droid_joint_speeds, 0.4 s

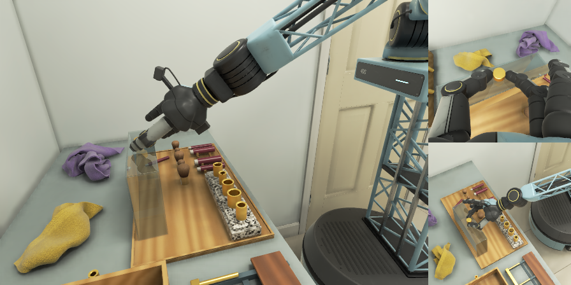R joints -69 67 -57 98 141 6 13, 877 329 193, 81 -11 -57, -14 -99 0, 23, tips 0 -25 176, 30 101 174, 0 21 179, -30 101 174. Torso joints 574. Base. Camera 697 876 417, 2 -92 -40, -100 -1 -4

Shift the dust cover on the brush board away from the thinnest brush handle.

[0.00, 0.00, 0.00, 0.00, 0.00, 0.00, 0.00, 0.76, 0.000, -0.019, 0.001, 0.000, 0.025, -0.014, 0.000, 0.021, -0.001, 0.000, 0.025, -0.014, 0.000, 0.000, 0.000, 0.000]
